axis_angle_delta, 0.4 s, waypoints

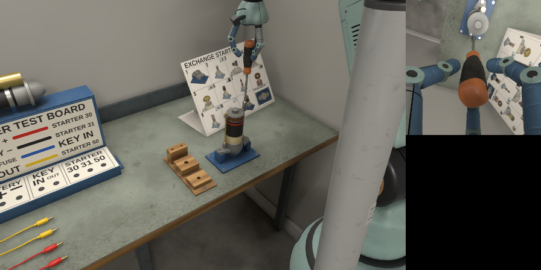R 498 -118 388, 0 0 -100, 98 -19 0, 39, tips 0 -27 146, 24 14 146, -24 14 147. Base. Camera -173 501 744, 67 -45 -59, -56 -83 -1

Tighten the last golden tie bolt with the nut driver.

position: 0.0 0.0 0.0; rotation: 0.00 0.00 1.00 49.9; gripper: 3.9; thumb: 0.0 0.0 0.0; index: 0.0 0.0 0.0; middle: 0.0 0.0 0.0
base: 0.0 0.0 0.0
